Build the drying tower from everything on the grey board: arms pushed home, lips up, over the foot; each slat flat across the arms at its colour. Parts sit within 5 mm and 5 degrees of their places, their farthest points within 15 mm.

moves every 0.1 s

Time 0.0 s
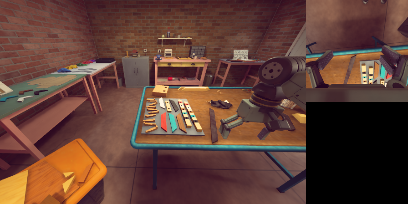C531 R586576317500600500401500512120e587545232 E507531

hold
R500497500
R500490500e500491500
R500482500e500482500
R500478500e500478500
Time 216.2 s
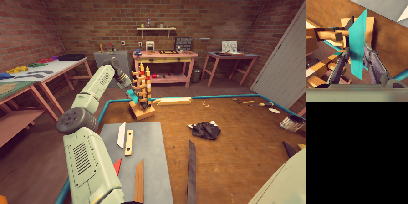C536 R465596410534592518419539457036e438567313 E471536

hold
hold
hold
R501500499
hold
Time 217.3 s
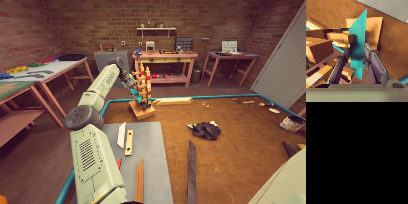C536 R472596413535592518419539457036e443567317 E471536

R520501511
R513503508
R506507503
R502509501
R500506500
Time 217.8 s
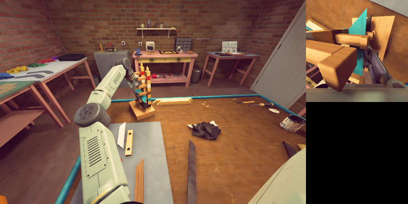C536 R480599417535592518419539457036e447568320 E471536

hold
R500500500499500500500
hold
hold
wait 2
R499500500
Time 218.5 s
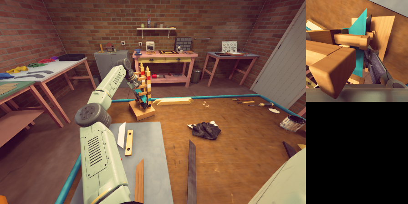C536 R480600417535592518419539457036e448568320 E471536

hold
hold
hold
R500501500500500500510
R500501500500500500509
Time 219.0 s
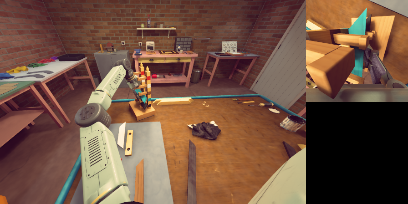C536 R479600417535592518419539457038e448568320 E471536

hold
hold
R498494499
R495486497
R495485497
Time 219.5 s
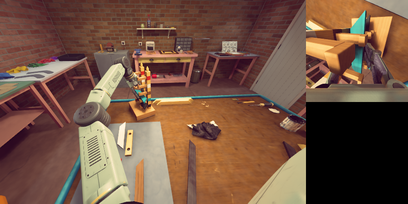C536 R478597417535592518419539457045e448566320 E471536

R498492499
hold
hold
hold
R483500491
R466500483
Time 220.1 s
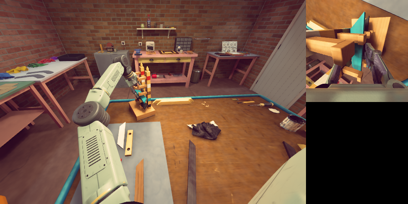C536 R477595416535592518418539457045e446566318 E471536

R459500479
R465500481
R480500489
hold
hold
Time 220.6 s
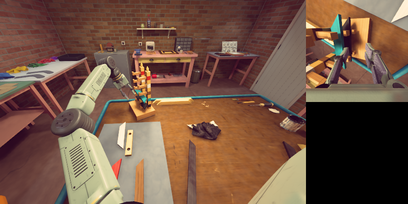C535 R461595407535592518419539457045e436567311 E471536

hold
B499501501
R499500500 B492505506
B480511514
B467517523
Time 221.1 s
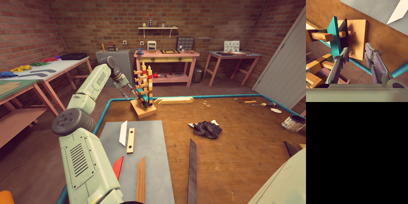C536 R461595407535592517418539457045e435567308 E471536

B457523530
B452526535
B451526536
B456523532
R502501501 B464519525
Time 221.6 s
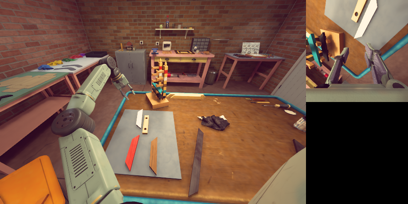C535 R461594408535592518419539457045e436567311 E471536

B476513517
B491505507
hold
hold
hold
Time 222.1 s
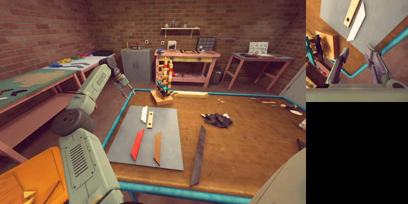C536 R461595407535592518419539457045e436567311 E471536

hold
hold
hold
R509505486500503502500
R518511471499505504500
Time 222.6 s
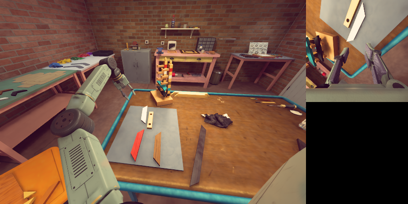C536 R463596405534593517417538458045e434567309 E471536

R523514463498507505500
R526515459498508505500
R527517458498509505500
R527517457498509506500
R527516458498509506500
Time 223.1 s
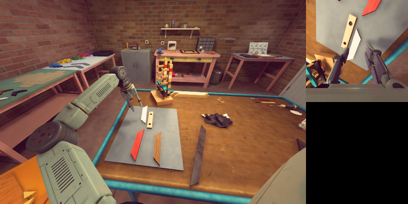C536 R477604384526596511409528470045e424572299 E471536

R527517457498510506500
R526517458498510506500
R527517458498510507500
R527516458498510507500
R526515458498510506500
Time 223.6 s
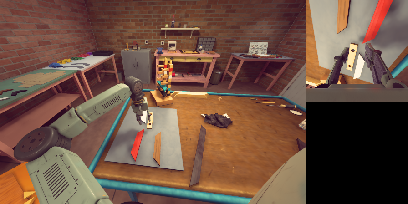C536 R490612363516599506402516486045e421572295 E471536

R527515456498511506500
R527514458498510507500
R528514457498510507500
R526515460498509506500
R520520469498506504500
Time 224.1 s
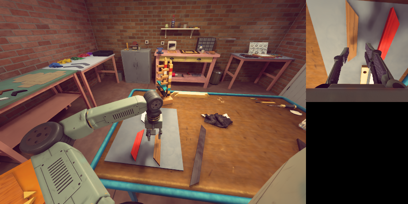C535 R506621337502600501400502506045e424570298 E471536

R512523482499504502500
R506516492499502501500
R501505498
R500500500
hold
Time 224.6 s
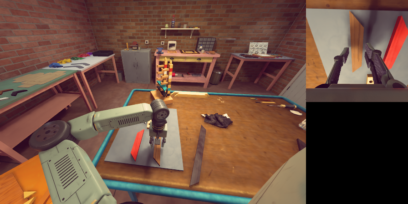C536 R509628332500600500400500509045e425572301 E471536

hold
hold
R500500501
R501500502
hold
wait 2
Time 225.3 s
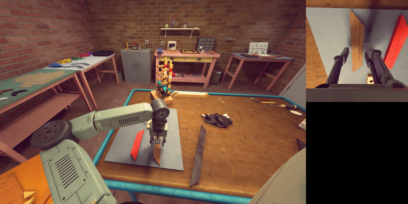C536 R510628333500600500400500509045e425572301 E471536

R499507499
R498515498
R499518499
R500516500
R500510500
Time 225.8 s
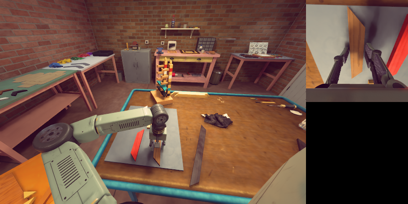C536 R509635333500600500400500509045e425575301 E471536

hold
hold
R500500499500500500460
R500500500500500500460
R500500500500500500460
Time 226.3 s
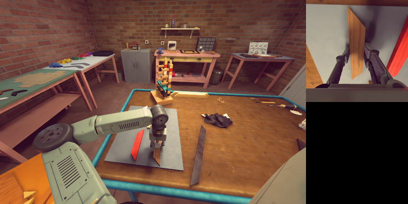C536 R509636333500600500400500509037e425576301 E471536

R500500500500500500463
hold
hold
hold
hold
R500485500
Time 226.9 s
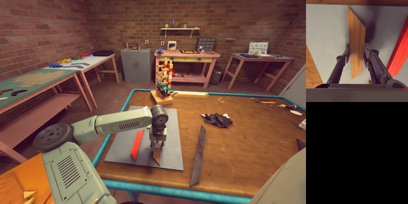C536 R509635332500600500400500509036e425576301 E471536

R500469500
R500458500
R500455500e503481500
R500459500
R500467500
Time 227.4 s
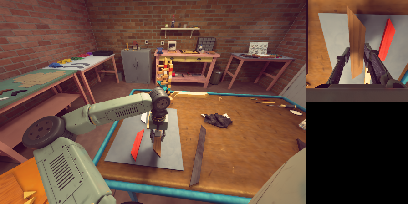C536 R509614332500600500400500509036e426566300 E471536

R500482500
hold
hold
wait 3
B502498497
B507494488
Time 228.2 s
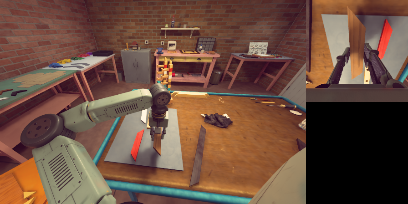C535 R509610333500600500400500509036e426564300 E471536

B513489476
B519483464
B525478452
B530473444
B533470437
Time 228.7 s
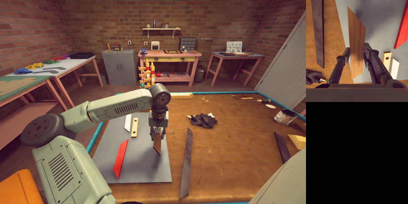C535 R509610333500600500400500509036e426564300 E471536

B535467432
B536466429
B538465427
B537466429
B534468434
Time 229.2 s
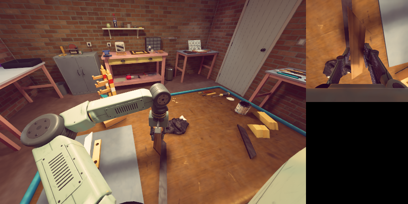C536 R509610332500600500400500509036e430563305 E471536

B530472441
B526476449
B522481459
B516486471
B509492483
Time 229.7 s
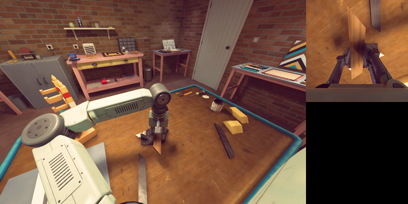C536 R509610332500600500400500509036e427563302 E471536

hold
hold
hold
hold
hold
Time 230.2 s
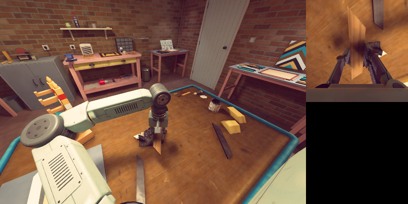C535 R509610332500600500400500509036e426564300 E471536

hold
R495499499500494500500
R489498499500487500500
R485497498500483500500
R483497498500482500500
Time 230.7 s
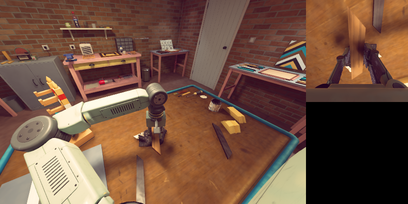C536 R505609332500600500400500493036e423562296 E471536

R482497498500481500500
R482497498499480500500
R483497498499481500500
R483497498500481500500
R482497497500481500500
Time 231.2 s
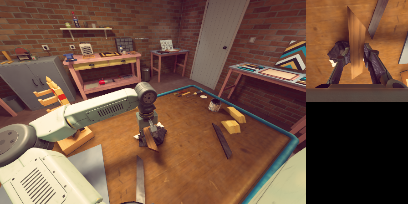C536 R496608331501600500409500457036e418560286 E471536

R482497497500481500500
R482497497500481500500
R482497497499481500500
R481497497499480500500
R481497497500480500500
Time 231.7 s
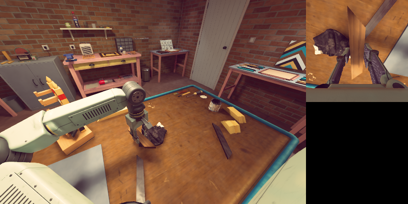C536 R485606329501600499431500427036e413558275 E471536

R481497496500481500500
R481497496500481500500
R480497496500481500500
R479497496499481500500
R480497495499481500500
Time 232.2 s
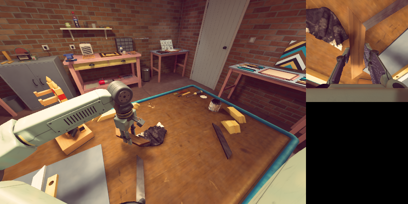C536 R476605327502600500459501409036e410556264 E471536

R480498495500481500500
R479497494500481500500
R479497494499481500500
R479498494499481500500
R478498494500481500500
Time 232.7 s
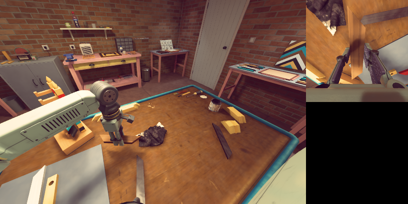C536 R463603323503600499499499400036e409554251 E471536

R478497493500481500500
R477497492499481500500
R476497491499481500500
R475498491499481500500
R475498491499481500500
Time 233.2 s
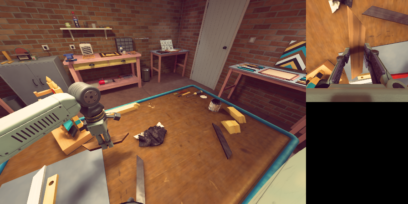C536 R451602319503600500531499405036e409553238 E471536

R474498490499481500500
R473497488500481500500
R472498487500481500500
R470498486499481500500
R469498485499481500500
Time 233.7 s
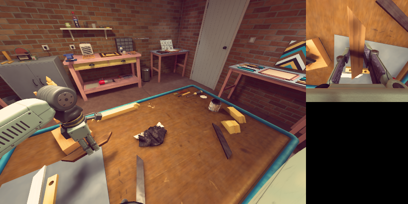C535 R435601312504600500566497425036e411552225 E471536

R468498484499481500500e508495476
R466498483499480500500
R467497485499481500500
R467497488499481500500
R468497491499481500500
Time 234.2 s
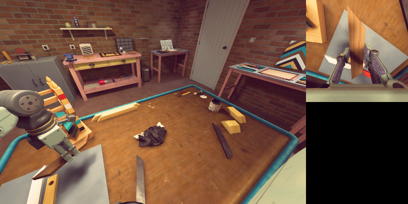C535 R417599304505600500589495454036e415550214 E471536

R468496492499481501500
R468496495499481501500
R469495498500481501500
R469494501500480501500
R470494503499481501500
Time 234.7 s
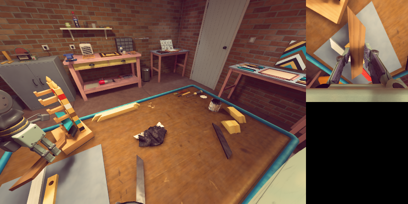C536 R399597302505600501599495490036e417548214 E471536

R471494506499481501500
R472493509500481501500
R472492512500481501500
R472492516499481502500
R473492520499481502500
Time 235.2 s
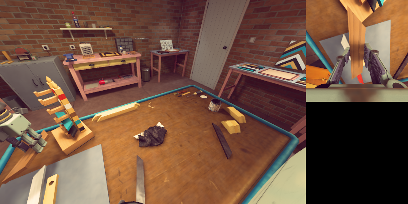C535 R383593307504600501596496526036e415544224 E471536

R475490523500481502500
R475490525500481502500
R475490527499481502500
R475489528499481502500
R476489528500481502500
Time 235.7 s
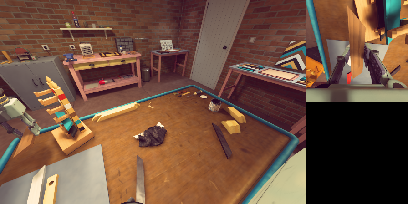C536 R370588319502600500582498557036e413543244 E471536

R477490528500481501500
R478490530500481501500
R489493533500486502500
R501495532500491502500
R505497520
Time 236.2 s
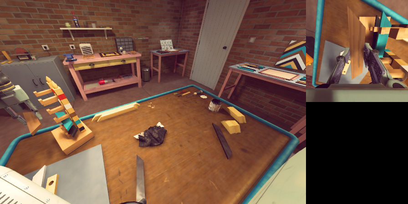C536 R361582337500600500560500580036e416544268 E471536

R502500507
R500500501500500500500
hold
hold
hold
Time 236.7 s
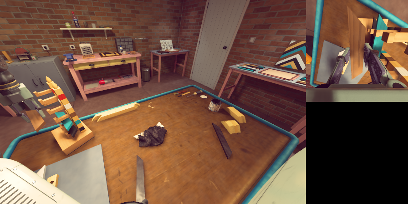C536 R362582339500600500559500581036e416544270 E471536

hold
R500500499
R499500498
R499500499
hold
hold
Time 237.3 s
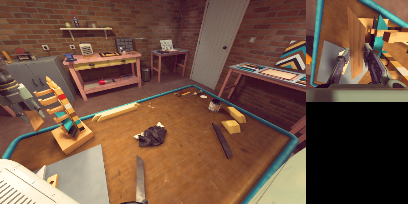C536 R362582338500600500559500581036e416544270 E471536

R504500505
R507500510500501500500
R508500512
R507500511501501500500
R504500506501501500500
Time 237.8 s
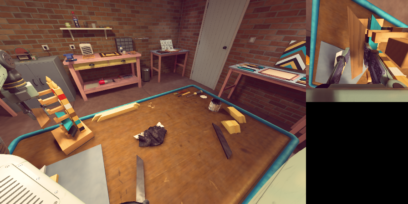C536 R365582343500600501560500580036e417545273 E471536

hold
hold
R507499509
R514499518
R517500522
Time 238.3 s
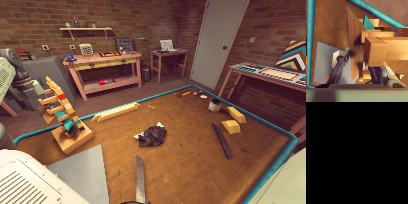C536 R369582348500600501560500580036e418544275 E471536

R516500521
R513500518
R509501513
R506504508
R503507503
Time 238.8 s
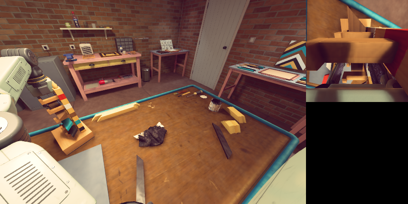C536 R374583356499600501560500580036e421545281 E471536

R501509501
R500509500500500499500
R500506500
hold
hold
R500501500500500500510
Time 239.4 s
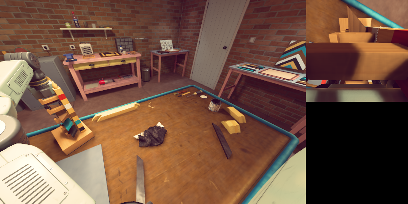C535 R375586356500600501560499580036e420546280 E471536

R500501500500500500509
hold
hold
R500495500
R500487500
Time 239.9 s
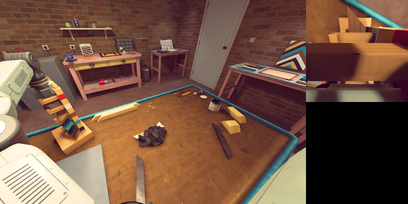C536 R375587356500600501560499580045e420546280 E471536

R500485500
hold
hold
hold
hold
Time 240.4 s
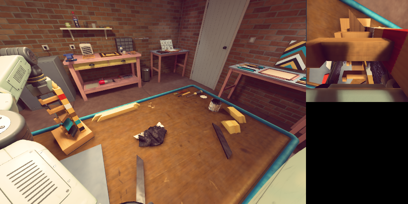C536 R375582356500600501560499580045e421545282 E471536

R490500487
R480500473500500500497
R474502462500501500500
R477506459
R488515458499503500500
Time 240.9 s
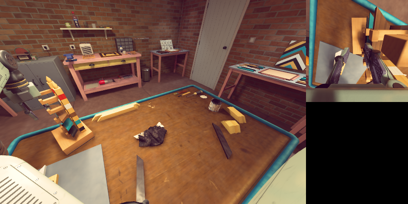C535 R365584341500600501561499579042e416545270 E471536

R499523457498506499500
R506527458497507498500
R509529458497507497500
R511529458496508496500
R511527459495508496500
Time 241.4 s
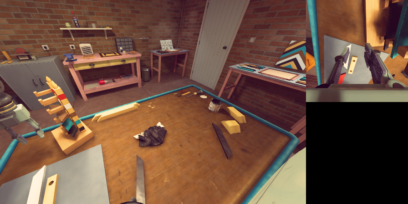C535 R368598318503600495571501570042e411547243 E471536

R512527458495507496500
R513527458495507495500e502504466
R513526459495506495500
R513526459496506496500
R513527459497505496500
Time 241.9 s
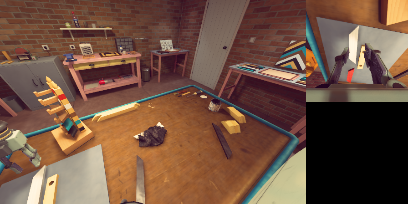C536 R374611298508599487579501562042e413550224 E471536

R513528461497505497500
R510529473498504498500
R506528484499502498500
R502517493
hold
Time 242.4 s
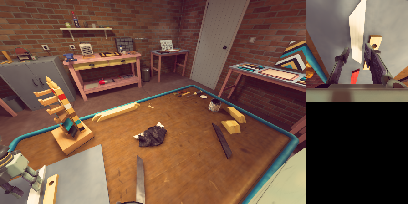C536 R380627282512598483583500556042e414555213 E471536

hold
hold
R500508500
R500515500
R500518500
